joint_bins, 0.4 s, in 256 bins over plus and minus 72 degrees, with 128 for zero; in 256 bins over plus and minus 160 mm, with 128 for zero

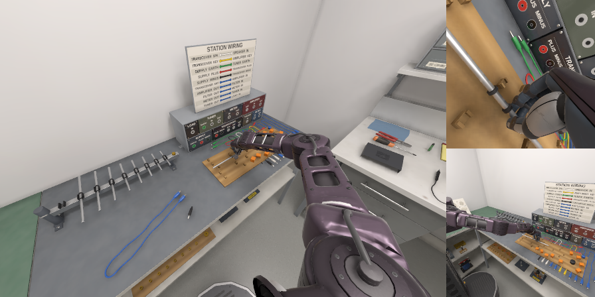R joints 74 52 -102 65 56 -31 23, 611 -393 889, 6 -32 -94, 99 17 0, 4, tips 13 30 105, 20 46 106, 6 47 105, -8 34 51, -17 33 46. Torso joints 727. Base. Head -28 42. Camera 125 -43 1455, 65 -35 -67, -47 -88 0

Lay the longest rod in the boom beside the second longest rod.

131 130 129 133 129 124 127 0 128 128 128 128 128 128 128 128 128 127 129 126 128 129 127 128 128 128 128 128 128
